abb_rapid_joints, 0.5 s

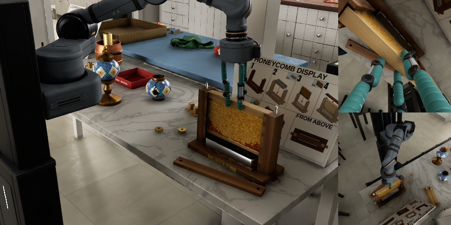R joints -39 91 56 53 -26 78 17, 486 -317 953, 0 -10 -99, 100 0 0, 39. Torso joints 783. Base. Camera -420 -992 1424, 61 67 -42, 74 -67 1
MoveAbsJ [-39.0,90.9,56.4,52.9,-25.8,78.1,17.2], vmax, fine, tool0;
g_MoveTo 38.7;
Set_torso [783.5];
Set_base [0.0,0.0,0.0];

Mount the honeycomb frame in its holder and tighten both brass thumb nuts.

MoveAbsJ [-39.0,90.8,56.4,52.9,-25.8,78.0,17.3], vmax, fine, tool0;
g_MoveTo 59.1;
Set_base [0.0,0.2,0.0];
